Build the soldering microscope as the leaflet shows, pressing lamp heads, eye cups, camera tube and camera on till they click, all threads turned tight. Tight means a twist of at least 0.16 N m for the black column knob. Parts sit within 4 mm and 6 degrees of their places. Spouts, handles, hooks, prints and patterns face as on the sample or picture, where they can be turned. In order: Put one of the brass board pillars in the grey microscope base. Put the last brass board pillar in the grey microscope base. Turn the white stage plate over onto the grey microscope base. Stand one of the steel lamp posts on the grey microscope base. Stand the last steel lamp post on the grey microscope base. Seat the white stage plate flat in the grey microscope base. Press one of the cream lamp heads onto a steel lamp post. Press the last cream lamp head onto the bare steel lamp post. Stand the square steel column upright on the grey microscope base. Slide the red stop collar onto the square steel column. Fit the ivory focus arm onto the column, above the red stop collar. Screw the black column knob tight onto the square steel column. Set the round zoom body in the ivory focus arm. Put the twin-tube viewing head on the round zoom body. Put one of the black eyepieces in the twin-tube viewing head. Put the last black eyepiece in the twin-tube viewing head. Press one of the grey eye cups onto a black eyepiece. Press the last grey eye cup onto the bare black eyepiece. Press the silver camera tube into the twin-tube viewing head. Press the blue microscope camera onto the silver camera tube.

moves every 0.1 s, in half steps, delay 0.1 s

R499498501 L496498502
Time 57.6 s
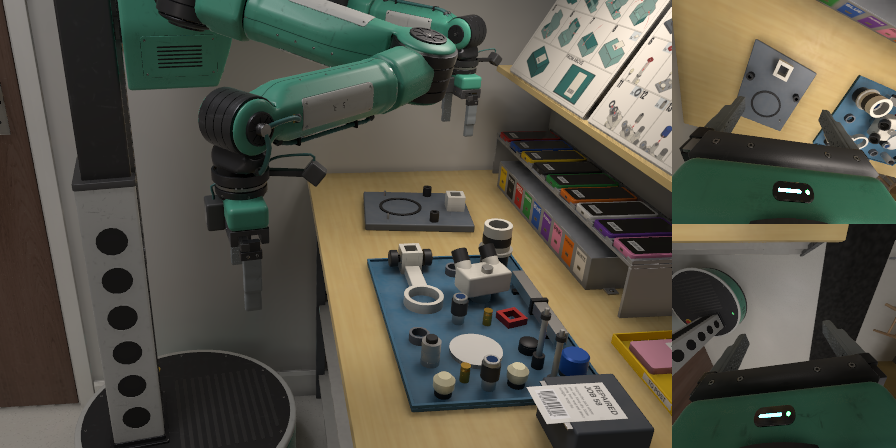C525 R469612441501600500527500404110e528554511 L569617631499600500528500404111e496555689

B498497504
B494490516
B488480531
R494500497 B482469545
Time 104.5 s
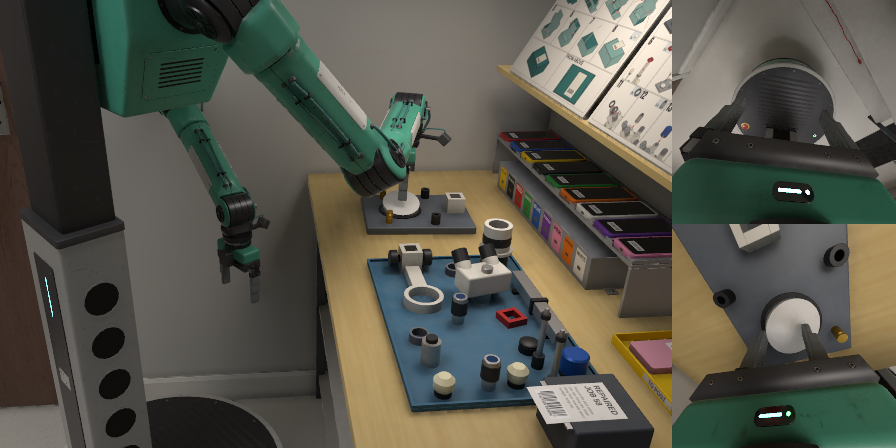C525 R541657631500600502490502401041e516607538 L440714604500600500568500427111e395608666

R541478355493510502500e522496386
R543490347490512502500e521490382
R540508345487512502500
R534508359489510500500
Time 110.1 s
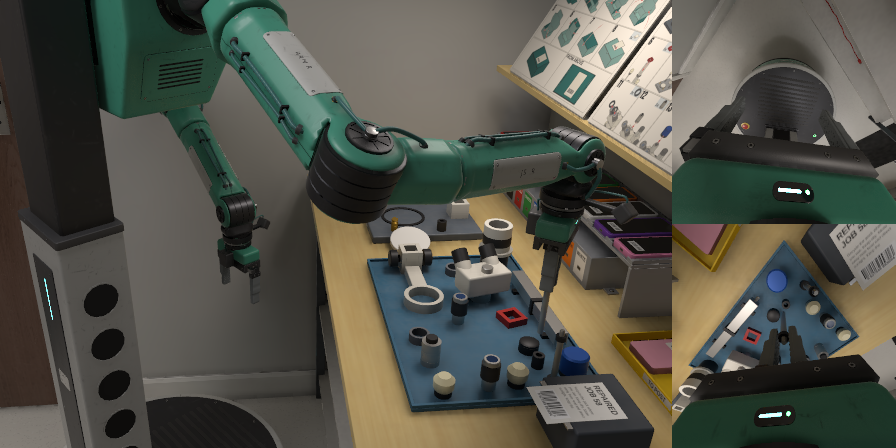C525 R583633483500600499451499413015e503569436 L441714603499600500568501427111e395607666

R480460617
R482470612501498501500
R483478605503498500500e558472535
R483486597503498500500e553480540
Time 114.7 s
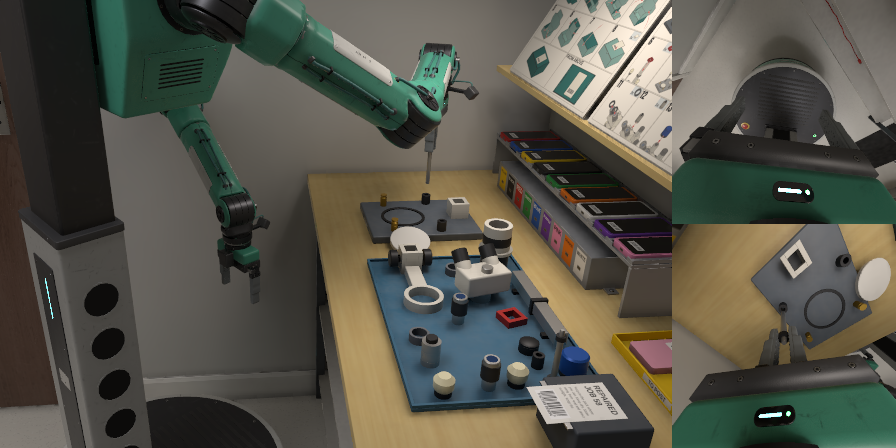C525 R556633641500600499464499407015e530586551 L441714603499600500568501427111e395608665

hold
hold
hold
R499498499
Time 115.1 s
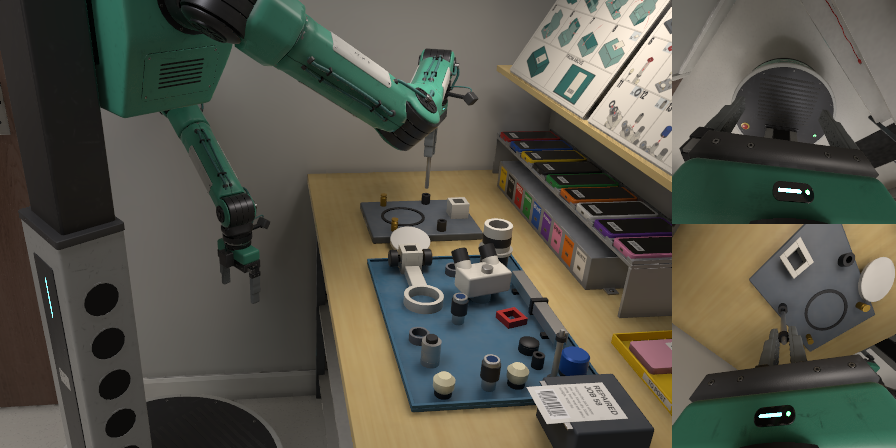C525 R556636641500600499464499407015e529587552 L441714603499600500568501427111e395608665

R499502499
R497506500
R497508500
R499508499
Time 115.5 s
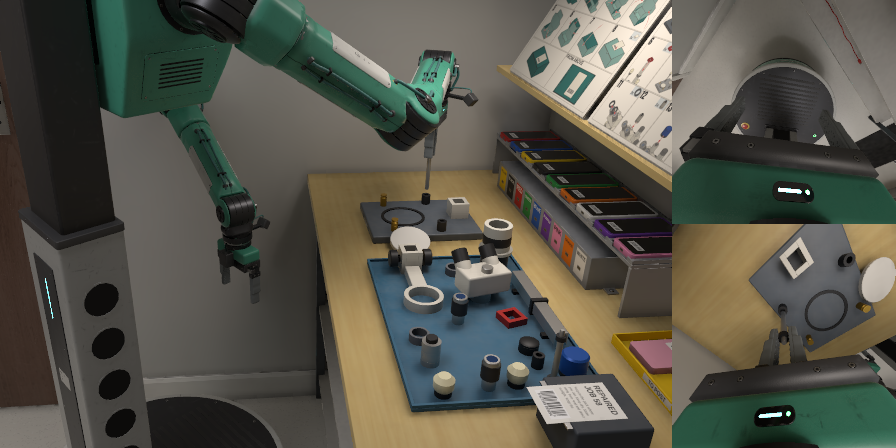C525 R556637641500600499464499407015e529587552 L441714603499600500568501427111e395608665

R499510499
R497510497
R497508497
R499508499
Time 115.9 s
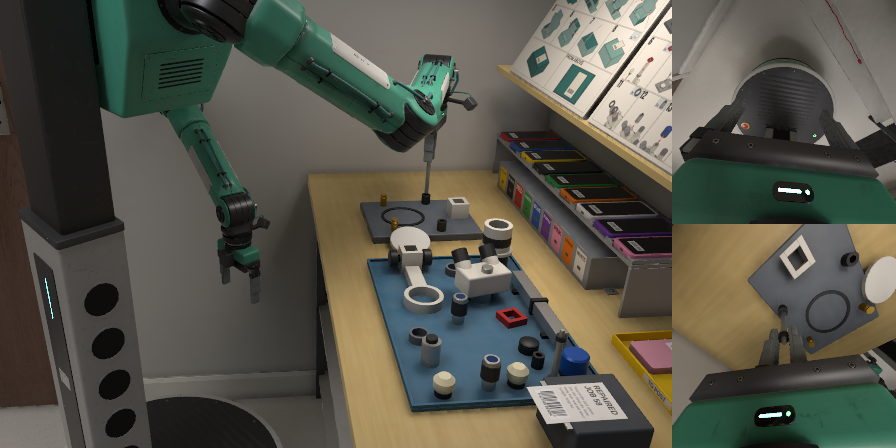C525 R556639641500600499464499407015e528588552 L441714603499600500568501427111e395608665

R499510499
R499510499
R499508499
R499508499
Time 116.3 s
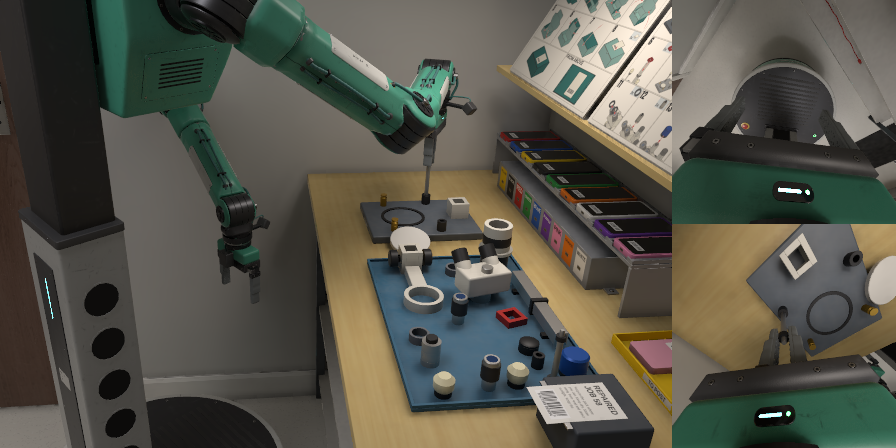C525 R556642641500600500464500407015e528588552 L441714603499600500568501427111e395608665

R497508497
R497508497
R499508499
R499510499
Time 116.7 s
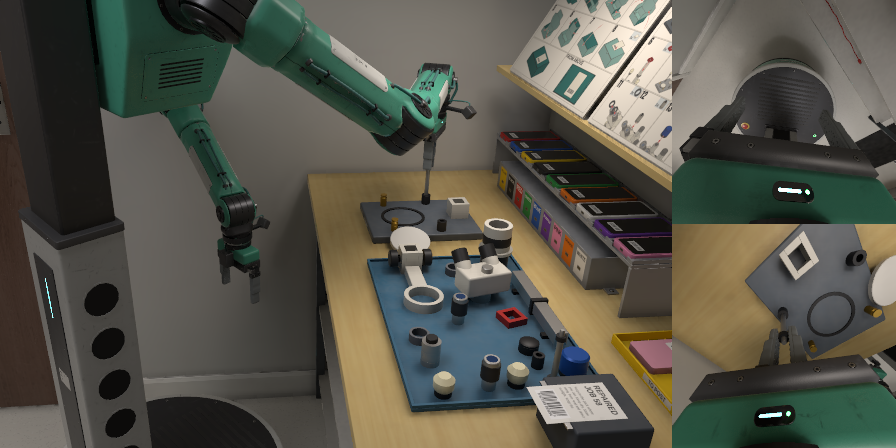C525 R556644641500600500464500407015e527589552 L441714603499600500568501427111e395608665

R497510497
R497508497
R497510497
R499514499
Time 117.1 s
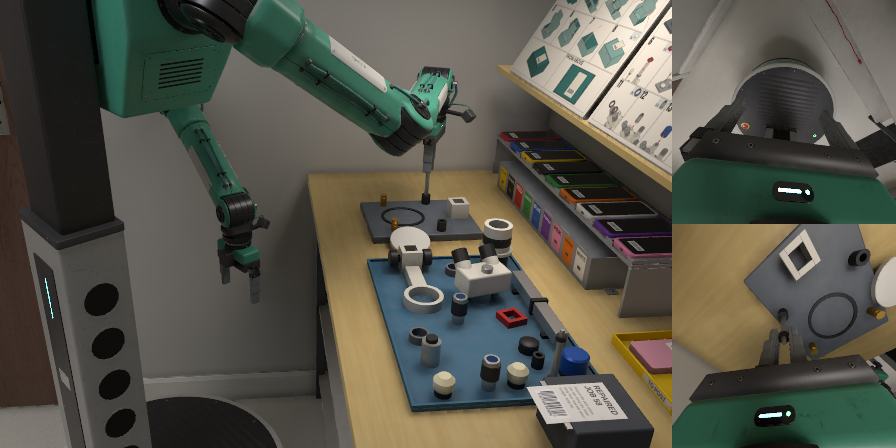C525 R556646641500600500464500407015e527590552 L441714603499600500568501427111e395608665

R499498499
hold
hold
hold
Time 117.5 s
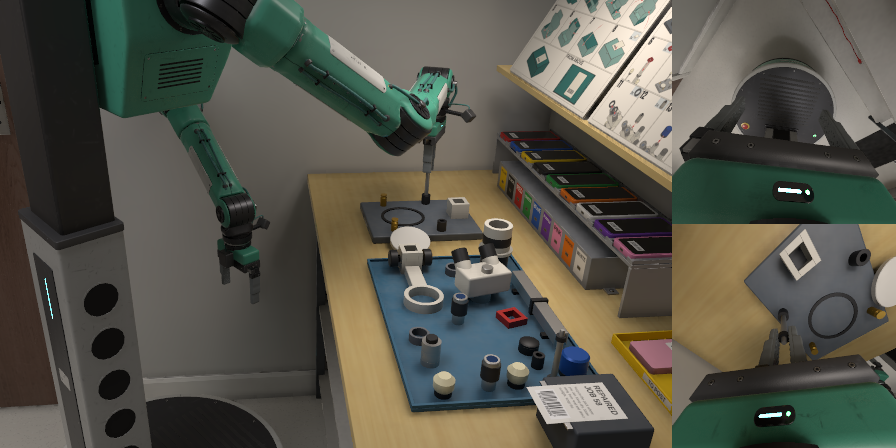C525 R556646641500600499464499407015e527590552 L441714603499600500568501427111e395608665

hold
hold
R497498497500500500512
hold
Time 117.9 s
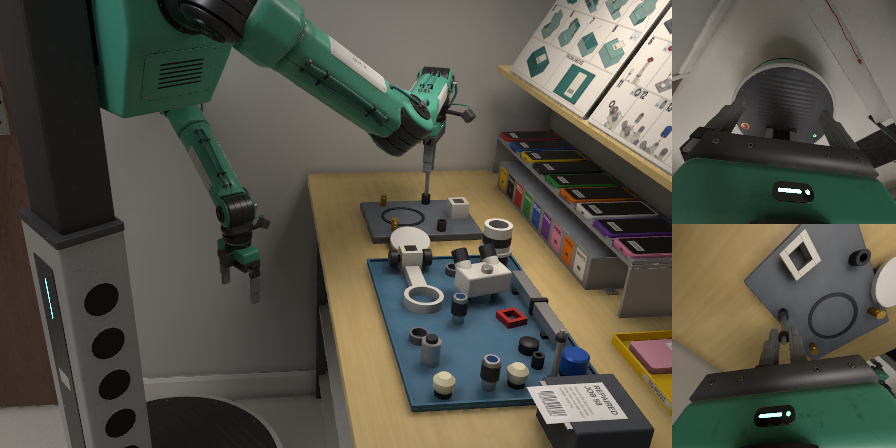C525 R556646641500600500464500407015e527590552 L441714603499600500568501427111e395608665

hold
R499498499
R499496499
R499480499
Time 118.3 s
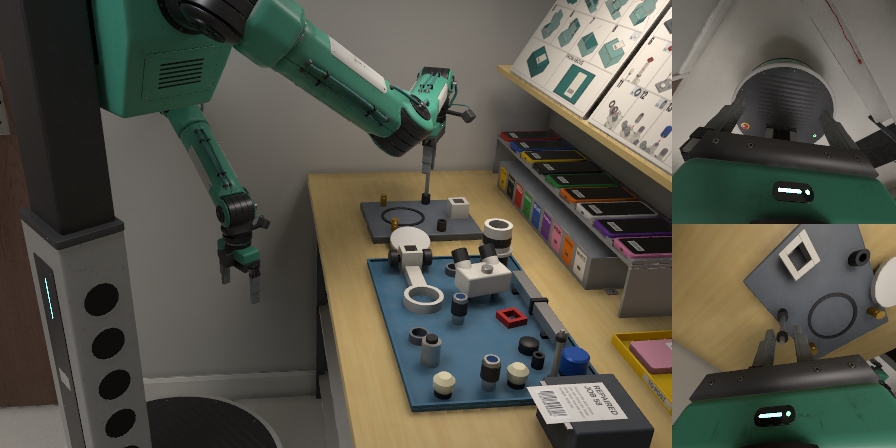C525 R556646641500600500464500407027e527590552 L441714603499600500568501427111e395608665

R499460499500500500509
R501446487
R503442470
R510450435
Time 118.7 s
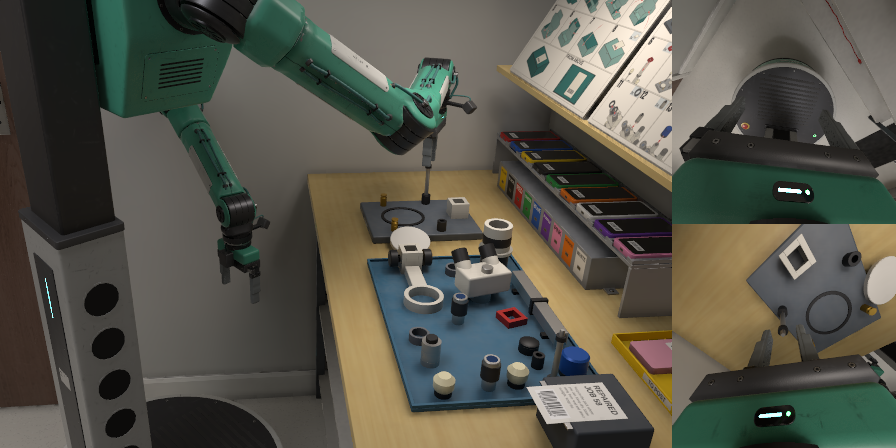C525 R556639640500600500464500407036e528588551 L441714603499600500568501427111e395608665

R514464403500502500500
R518476382499504501500e527506393
R518482374499504501500
R519486369
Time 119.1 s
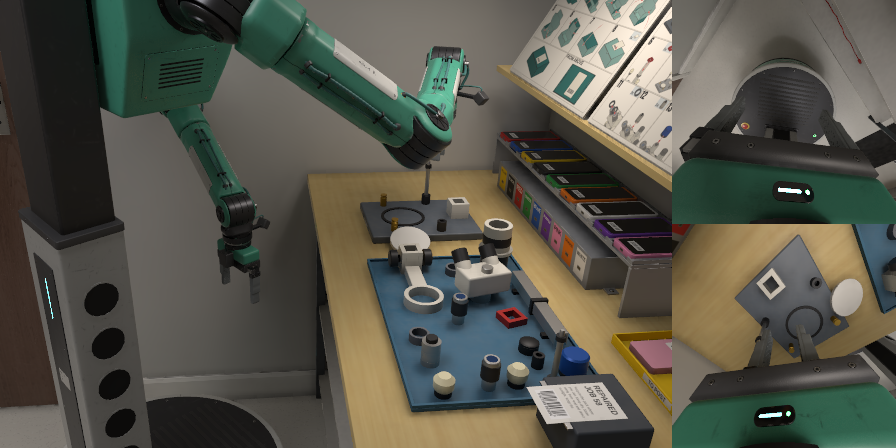C525 R559631622500600500463500407036e534590533 L441714603499600500568501427111e395608665

R519490369500502500500
R519492372500504500500
R519494372
R518494371497504500500
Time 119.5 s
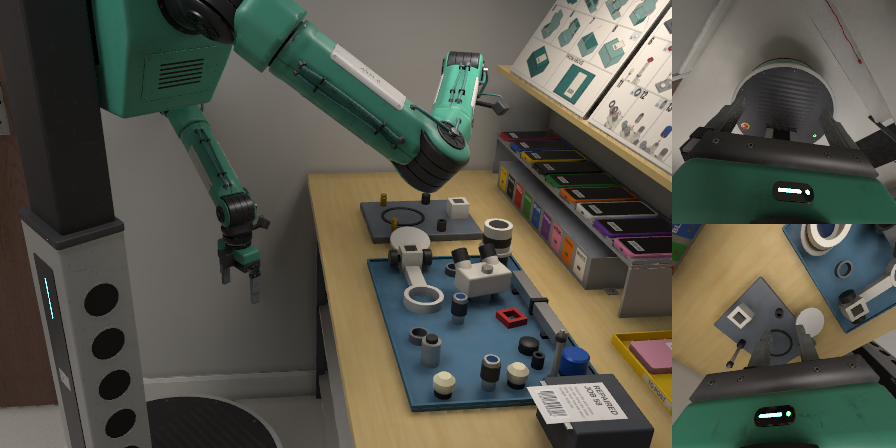C525 R564629594500600500461500408036e535589506 L441714603499600500568501427111e395608665

R516494372e493462386
R518494374499502501500e490452386
R519494375500504500500
R518496374500504500500
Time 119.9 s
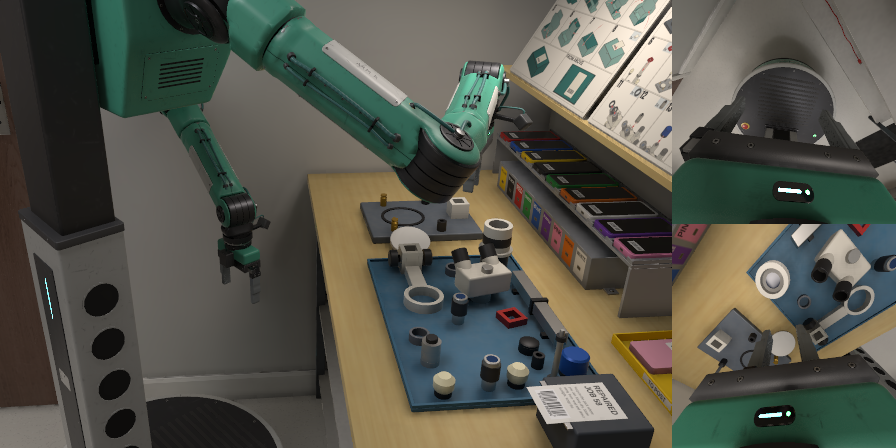C525 R568628566500600500459500409036e534581480 L441714603499600500568501427111e395607665

R516494372
R518494374499502501500
R519496372499504501500
R518498374500504500500
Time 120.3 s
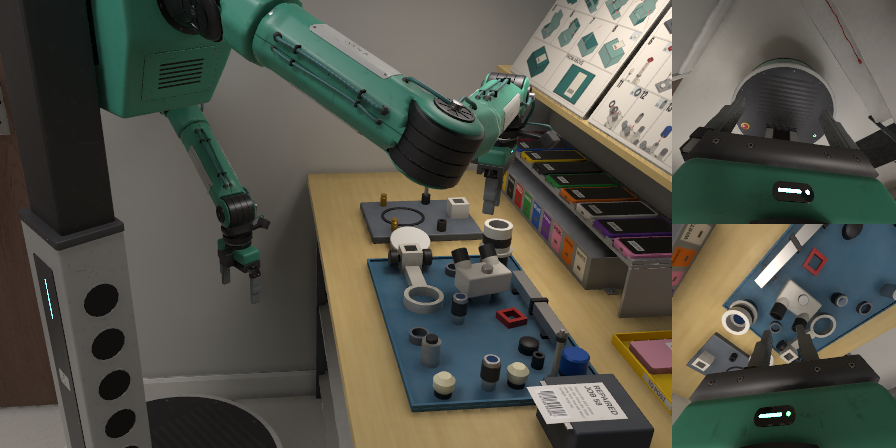C525 R572628538500600500457500410036e528565456 L441714603499600500568501427111e395607665

R518498374
R518498376500502500500
R518498376500504500500e504336501
R518498376e499372513
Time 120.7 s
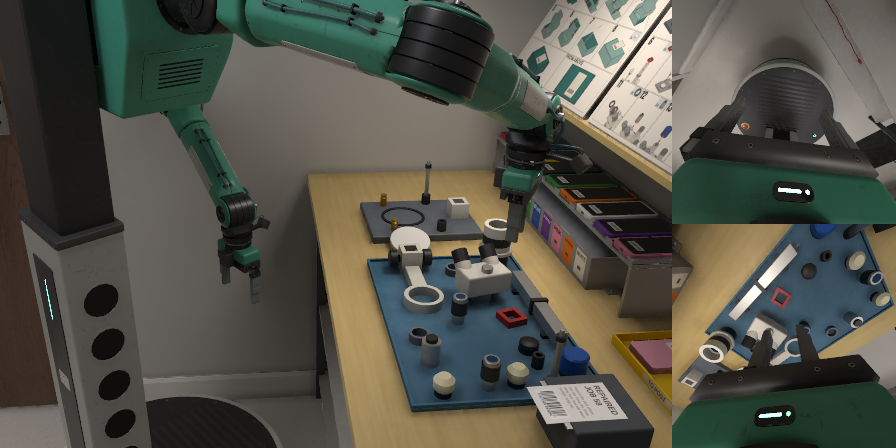C525 R577628510499600500455500411036e526531444 L441714603499600500568501427111e395607665

R521500374500504500500e493412510
R518506371
R518510374499504499500
R514522392
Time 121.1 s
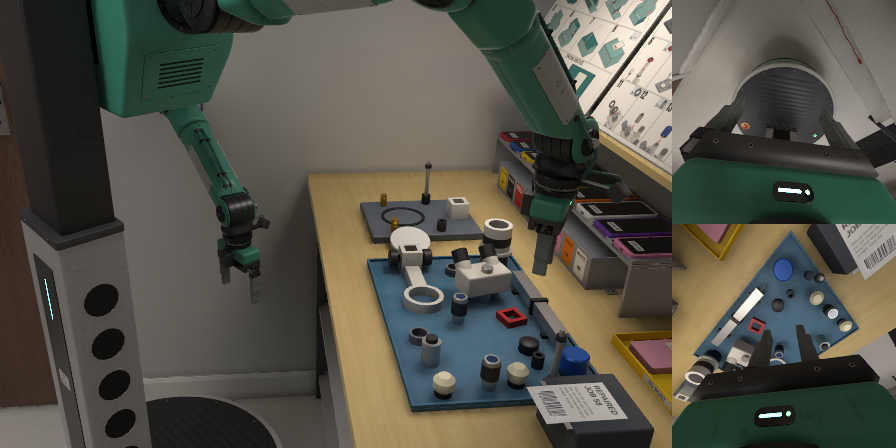C525 R582629483499600500453499412036e525509447 L441714603499600500568501427111e395607665

R510532413
R504540449
R499542480500500500500
R497528497
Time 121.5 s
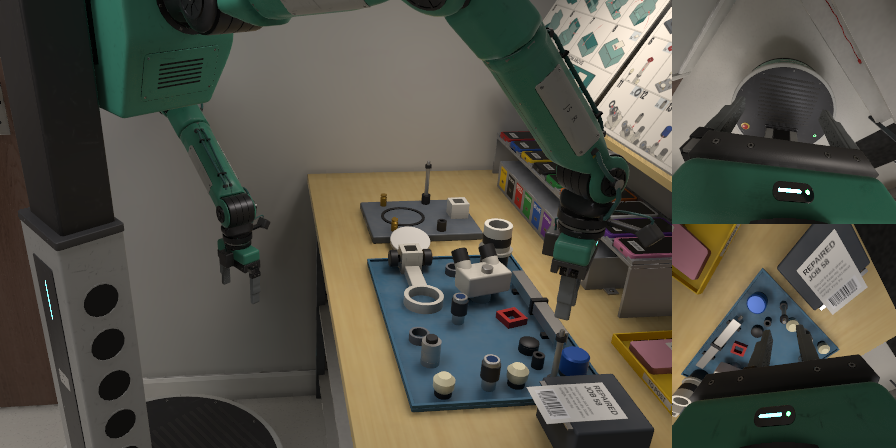C525 R585636464500600500452499413036e524512445 L441714603499600500568501427111e395607665

R497510500
hold
hold
hold
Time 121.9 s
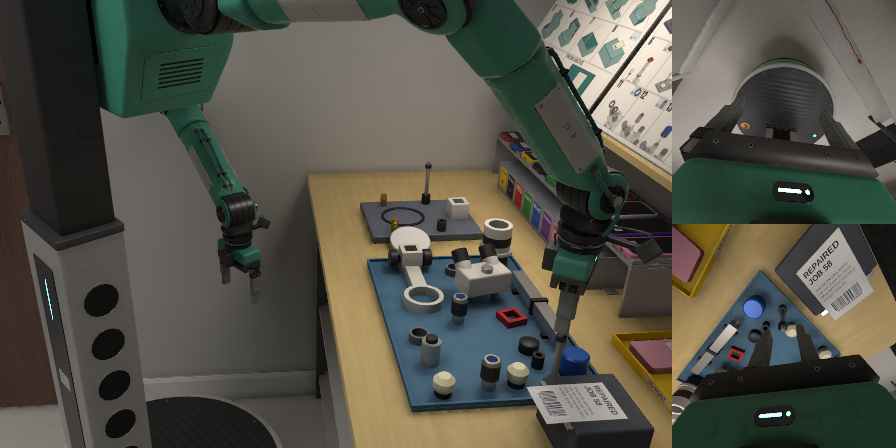C525 R585640463500600500451499413036e525516445 L441714603499600500568501427111e395607665

hold
R496496502
R496496504
hold
hold
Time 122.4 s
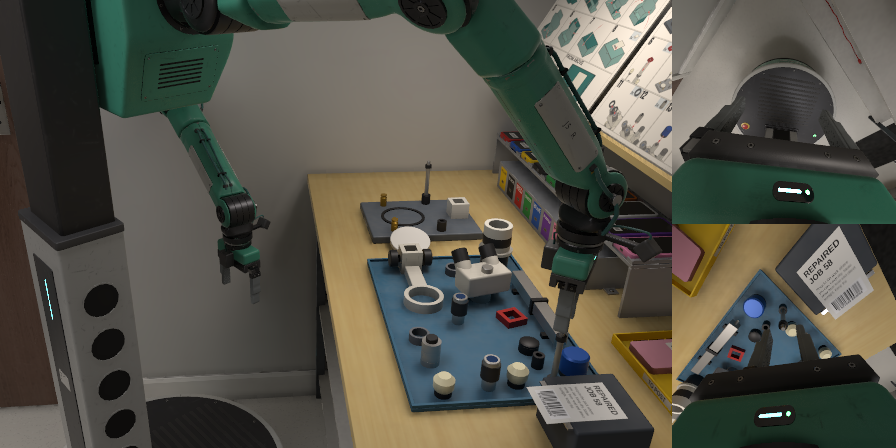C525 R584640464500600499451499413036e525516445 L441714603499600500568501427111e395607665

hold
R497518500
R497538500
R497544500
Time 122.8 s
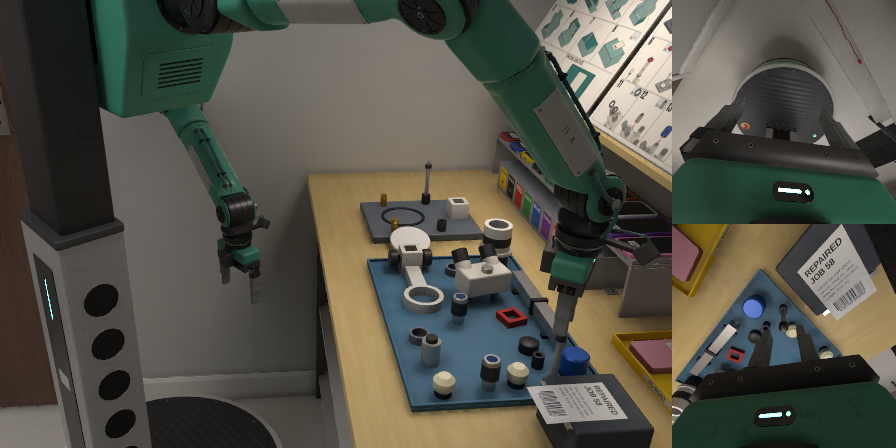C525 R584643464499600500451499413036e525517444 L441714603499600500568501427111e395607665

R499536499
R497520500
hold
hold
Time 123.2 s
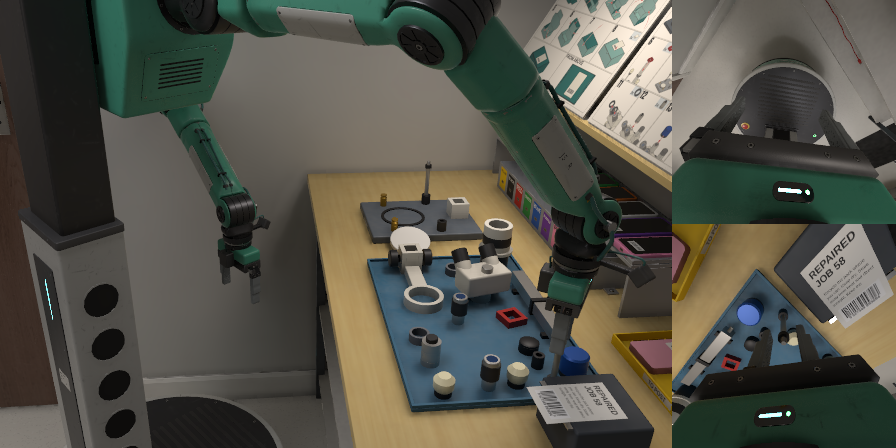C525 R585650464500600500451499413036e525525444 L441714603499600500568501427111e395607665

R497496500500500500464
hold
R497498500
hold
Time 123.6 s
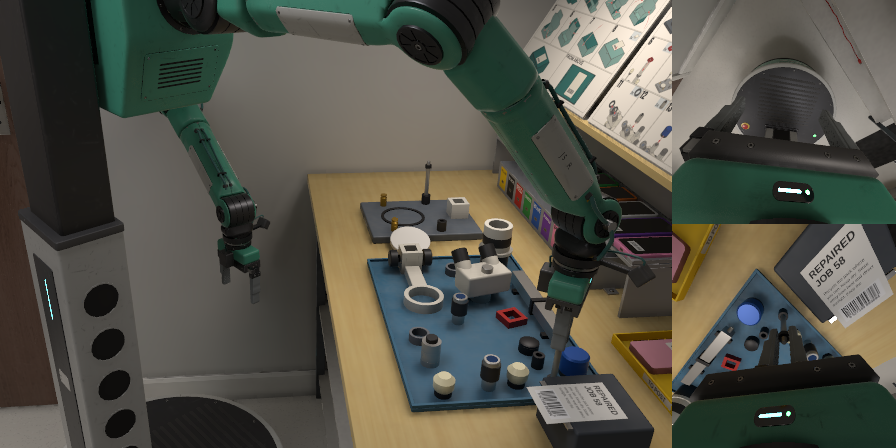C525 R584650464499600500451499413015e525525444 L441714603499600500568501427111e395607665

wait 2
R497476500
R497454500
R497434506
R493426516
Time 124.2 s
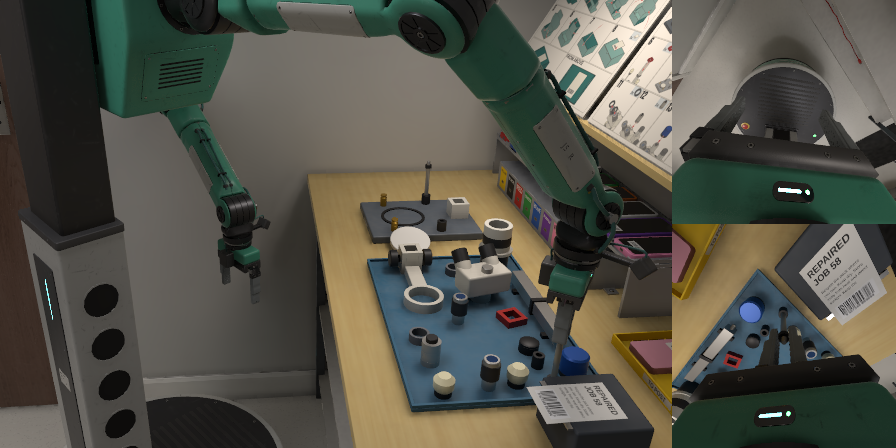C525 R585645464500600500451499413015e525521444 L441714603499600500568501427111e395607665

R490428543
R485438574
R480452600
R476462615500500500500e509502508
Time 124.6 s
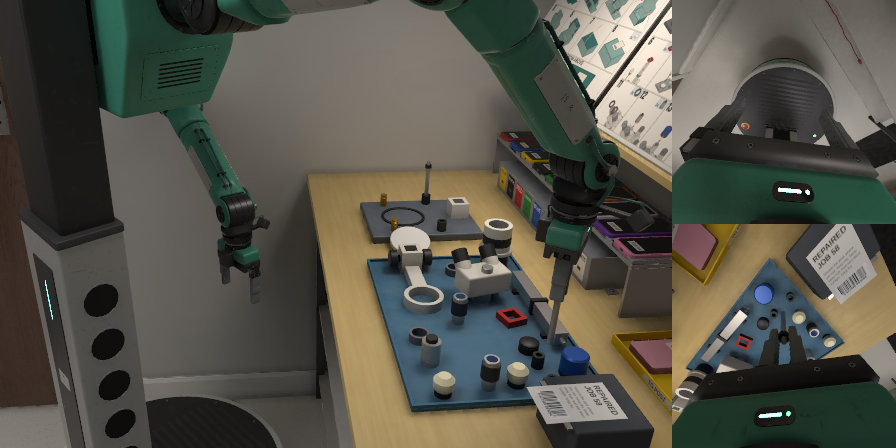C525 R583631473500600499451499413015e524509446 L441714603499600500568501427111e395607665

R475470622e513522507
R475476622
R475482617
R479484607
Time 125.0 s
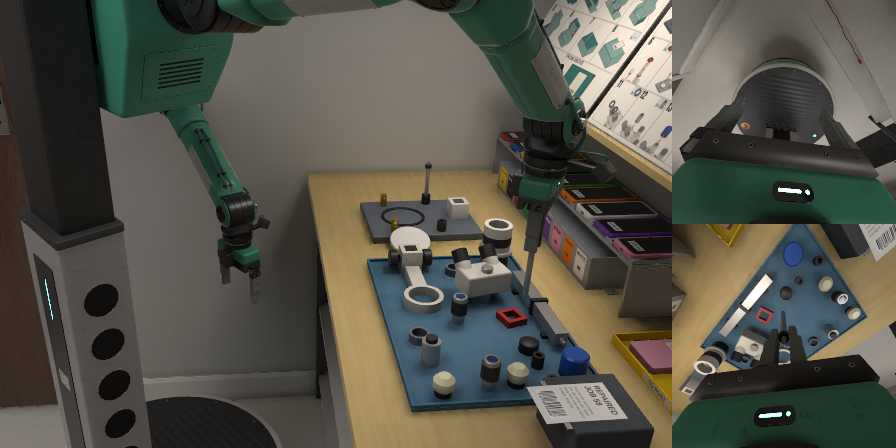C525 R578624499499600499451499413015e526512447 L441714603499600500568501427111e395607665

R480486597
R480488591
R480490591
R477490605
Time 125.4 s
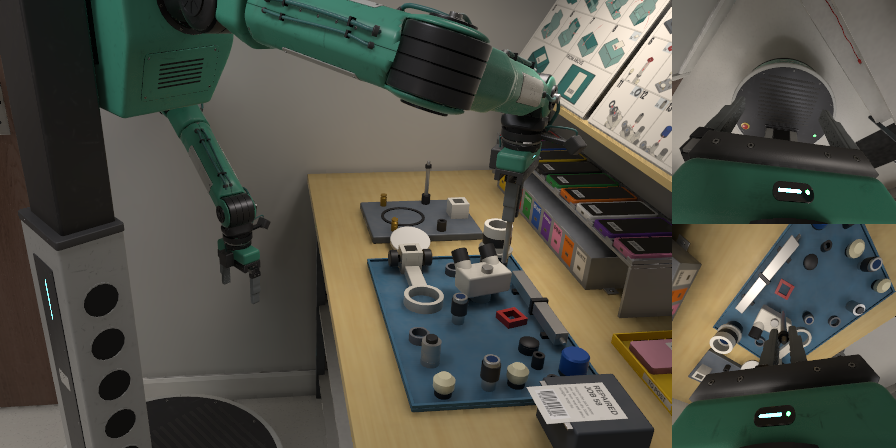C525 R574622521499600500451499413015e525545445 L441714603499600500568501427111e395607665

R475488622
R475490628
R474492627
R474496624
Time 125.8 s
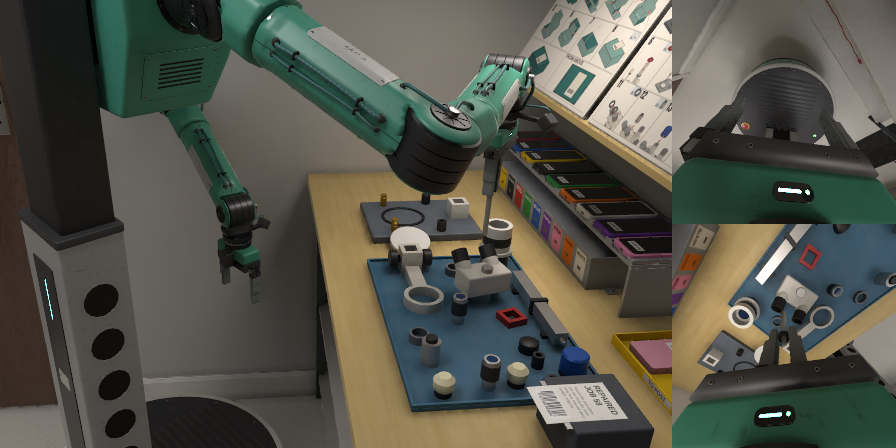C525 R570620546500600499451499413015e530572463 L441714603499600500568501427111e395607665

R474498624e529544615
R475500625500498500500e531522612
R476502627e526520615
R474512624e512528616
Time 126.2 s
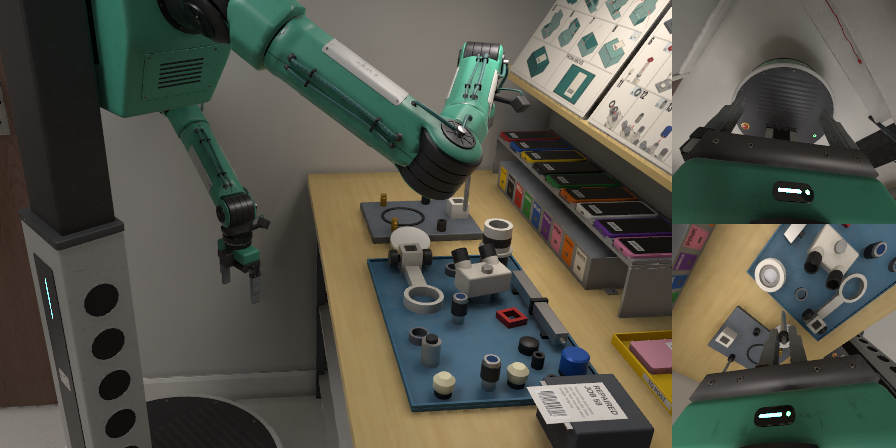C525 R565620574499600499452499412015e536582487 L441714603499600500568501427111e395607665

R473524618
R480540591
R486554558
R492556529
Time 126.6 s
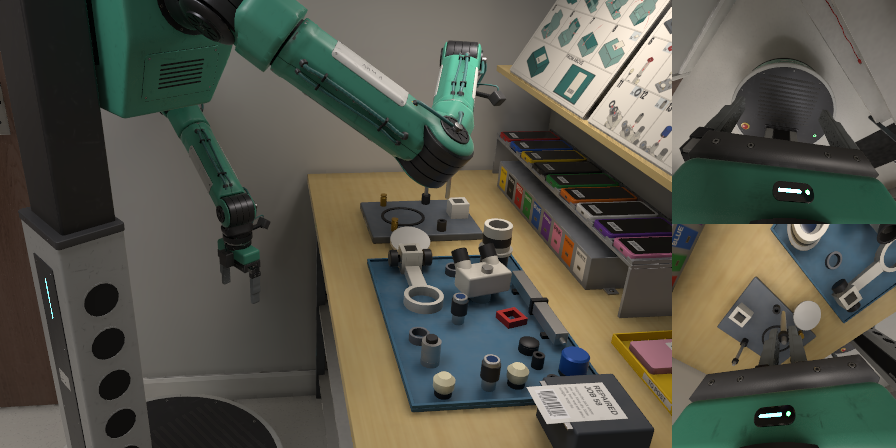C525 R561625599499600499452498412015e537588510 L441714603499600500568501427111e395608665

R496550507
R497530497
hold
R499498499
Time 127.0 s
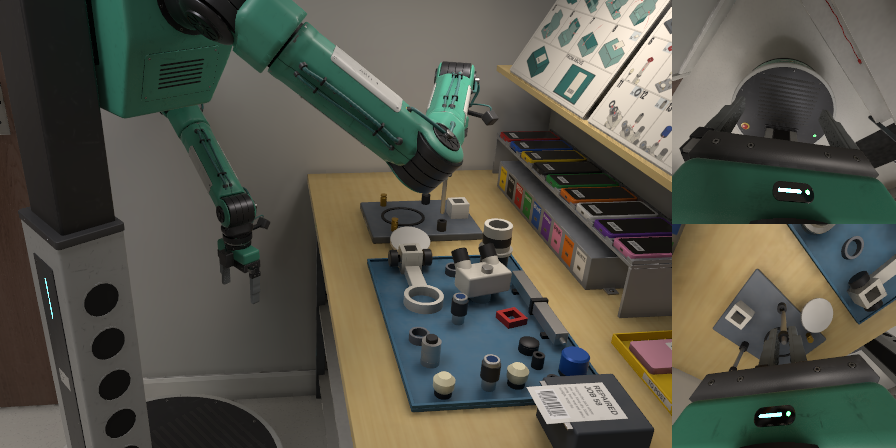C525 R560636602499600499452499412015e534592513 L441714603499600500568501427111e395608665

hold
R497498500
R499500501
R500504503
R499506501
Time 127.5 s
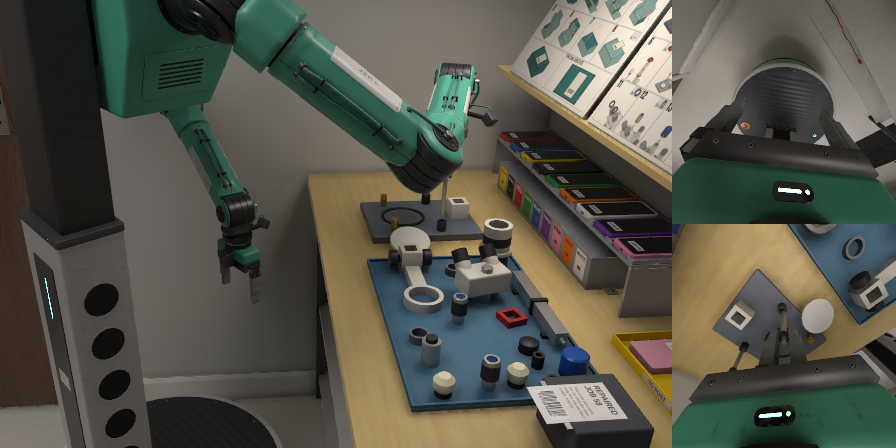C525 R560636602499600499452499412015e534592514 L441714603499600500568501427111e395608665

R497508500501500499500
R497510500
R497508500
R496508499
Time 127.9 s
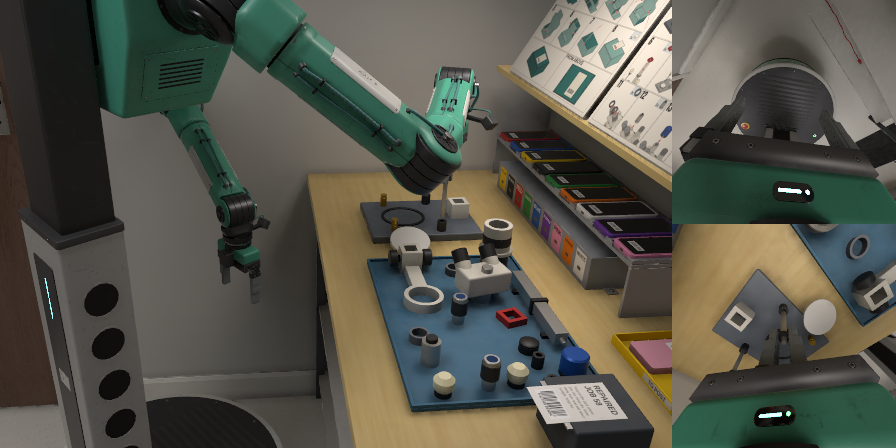C525 R560638603500600500452500412015e533593514 L441714603499600500568501427111e395608665

R497510497
R499510499
R499508501
R497508500
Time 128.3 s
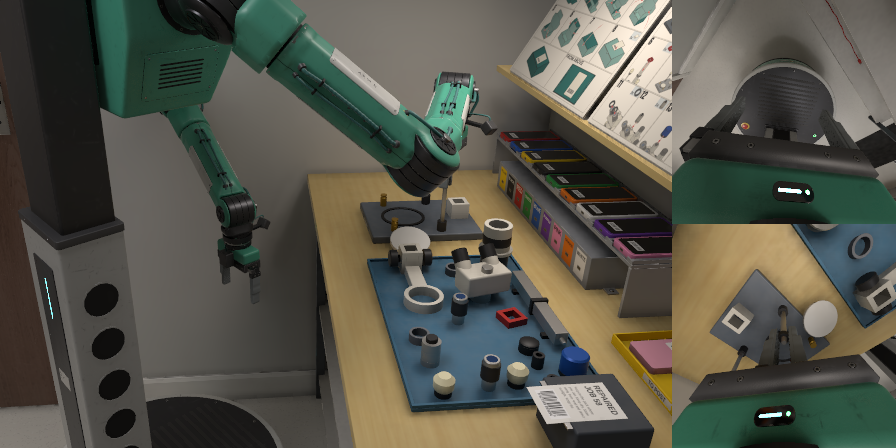C525 R560641602500600500452500412015e533594513 L441714603499600500568501427111e395608665

R497508500
R497508500
R497508500
R497508500
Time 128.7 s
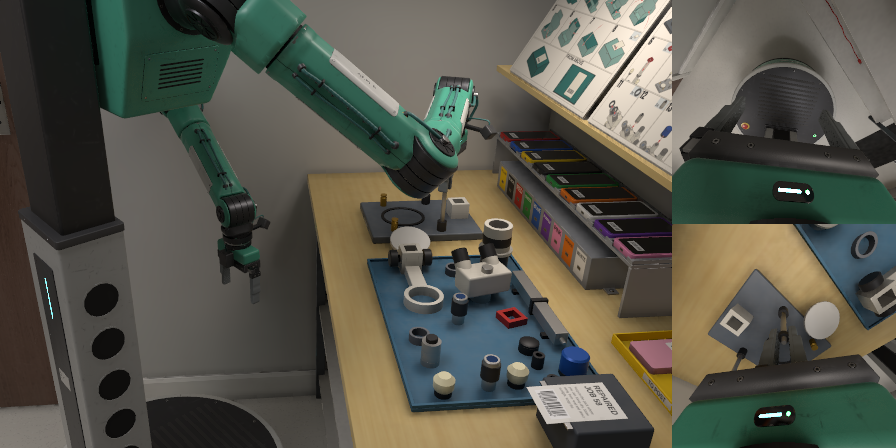C525 R560643603500600500452500412015e532594514 L441714603499600500568501427111e395608665

R497508500
R497508500
R497510500
R497510500
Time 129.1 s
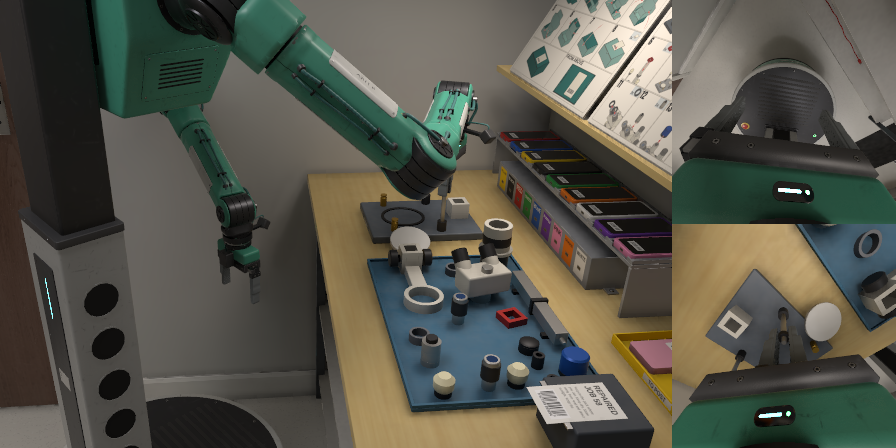C525 R560646603500600500452500412015e532595514 L441714603499600500568501427111e395608665

R499510499
R497514497
R497498500
hold
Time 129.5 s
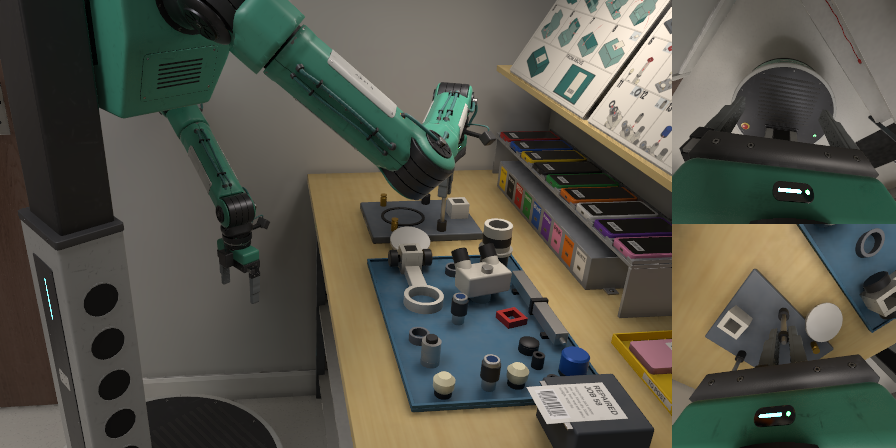C525 R560646603500600500452500412015e531595514 L441714603499600500568501427111e395607665

hold
hold
hold
hold
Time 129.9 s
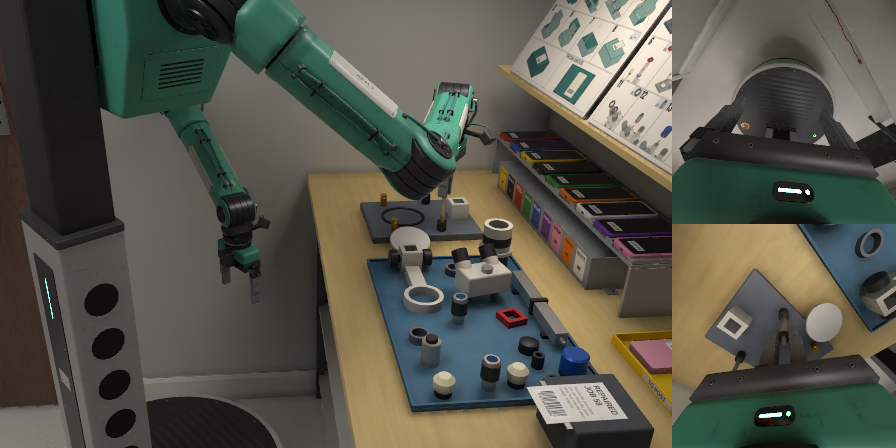C525 R560646603500600500452500412015e531595514 L441714603499600500568501427111e395608665

R499498499500500500512
hold
hold
R496498499
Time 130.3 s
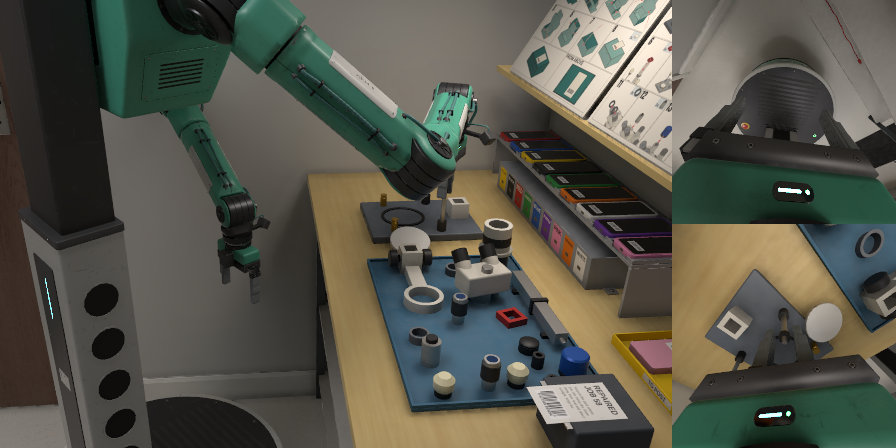C525 R560646603500600500452500412027e531595514 L441714603499600500568501427111e395608665

R496492499
R497474500
R497456500501502501540
R493442496504512501540
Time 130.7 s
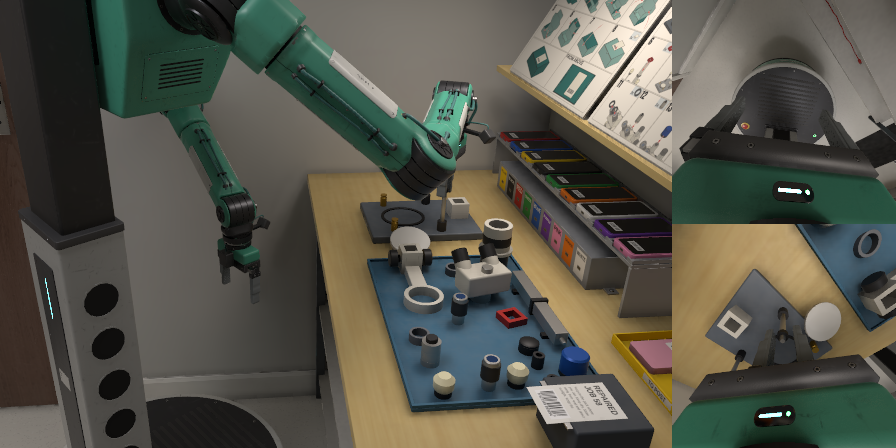C525 R560644603500600500452500412027e532595514 L441714603499600500568501427111e395608665

R481440488507524501540
R460456470511538503540
R444482455514550505537
R434510448517556508500
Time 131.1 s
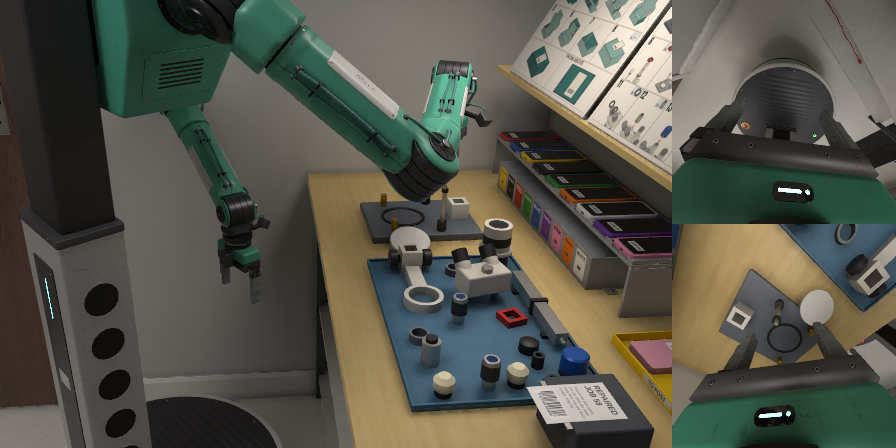C525 R556633600499600506438504422093e531595508 L441714603499600500568501427111e395608665

R436536451519560509500e447536419
R450562463516560512500
R465580478517560514500
R479588491516556515500
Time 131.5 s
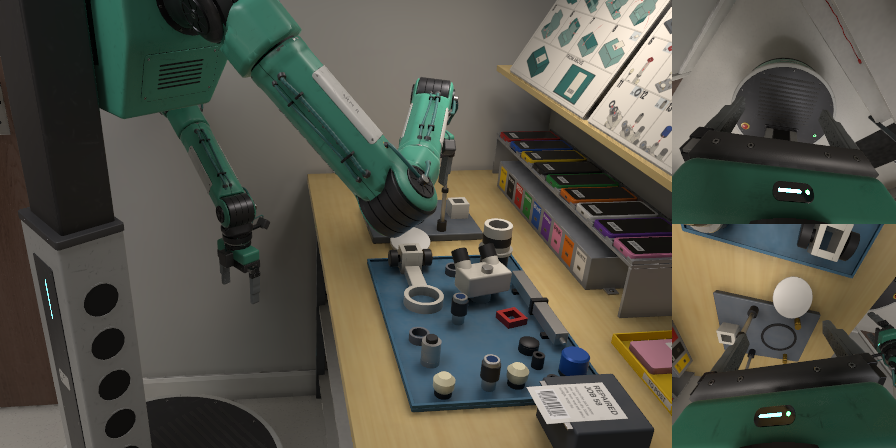C525 R544640590497598520410506457110e520603491 L441714603499600500568501427111e395608665

R487582496515546514500
R493564499509528508500
R496544499
R497520500
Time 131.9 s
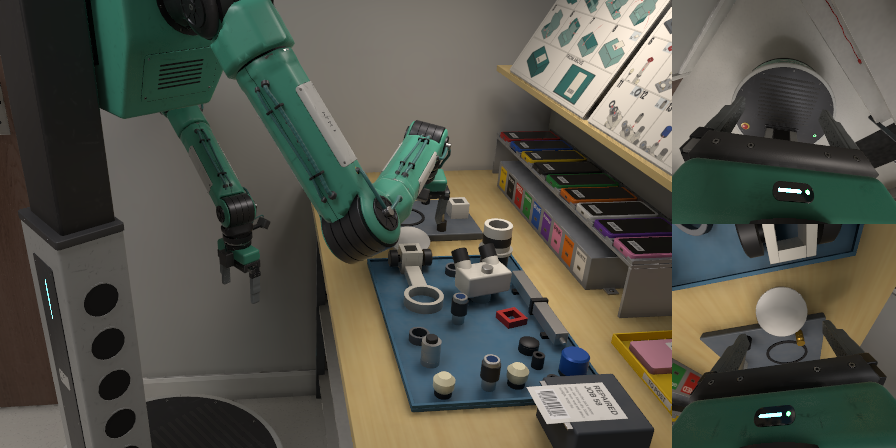C525 R541658588496595531401499489110e507611485 L441714603499600500568501427111e395608666

R497504500500500500500
hold
hold
R500514500
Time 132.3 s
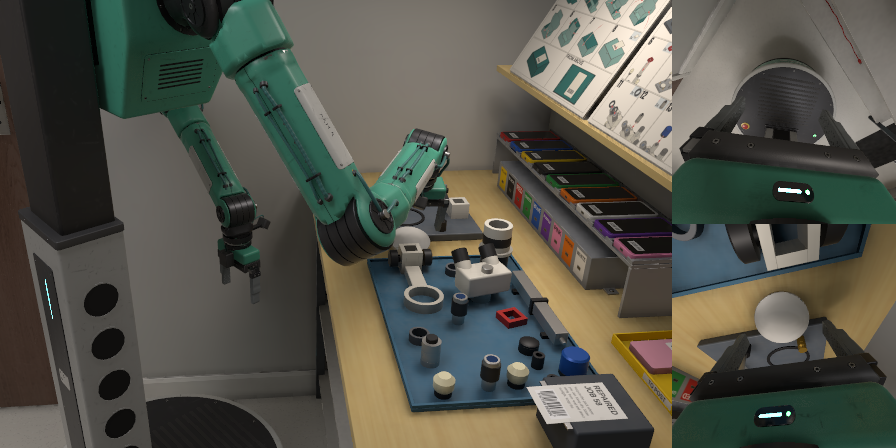C525 R541661588496595531401499490110e506612486 L441714603499600500568501427111e395608665

R501532501
R500536503e497504509
R499532501
R497518500
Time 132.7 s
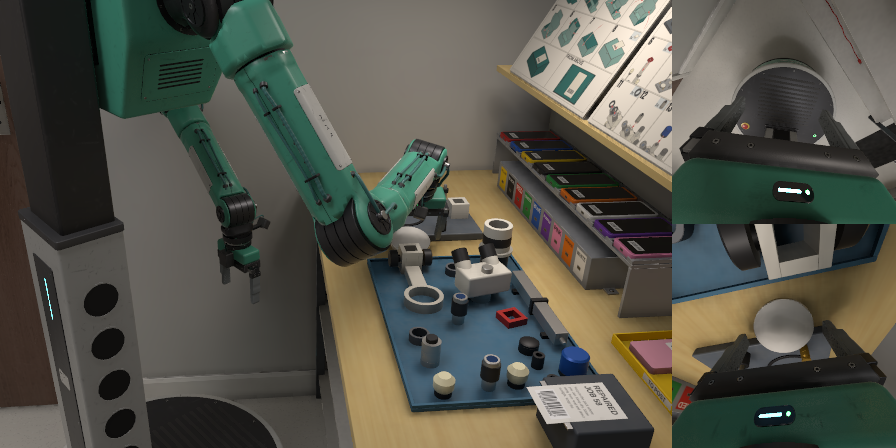C525 R541667589496595531401499490110e505613487 L441714603499600500568501427111e395608665

hold
hold
R499498499500500500460
R499498499500500500460
R497498500500500500460
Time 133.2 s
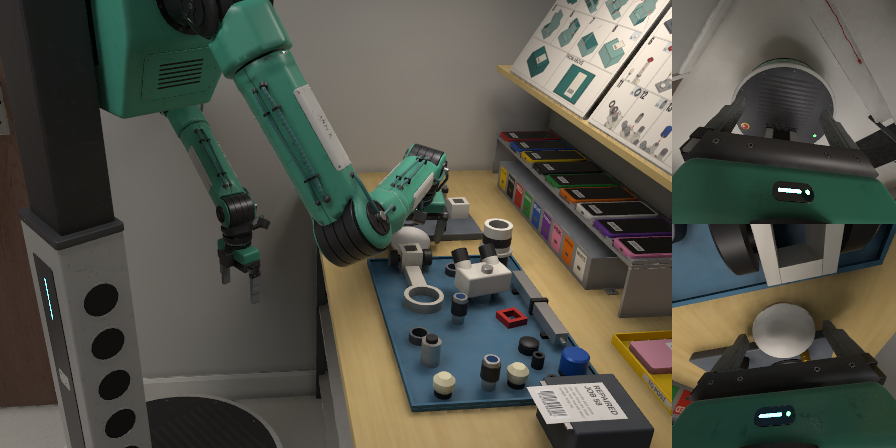C525 R541669589496595531401499490106e504613487 L441714603499600500568501427111e395608665

R497498500500500500460
R499498501500500500490
R499498501500500500490
R497498500500500500490
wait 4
R497478500
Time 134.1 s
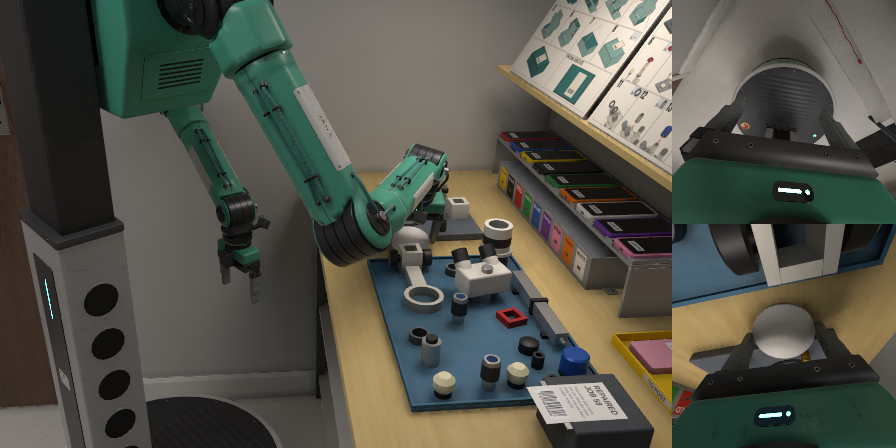C525 R541669589496595531401499490088e504613487 L441714603499600500568501427111e395608665

R497460500499500499500
R490446505497498497500
R476444511494494497500
R461452532487490496500
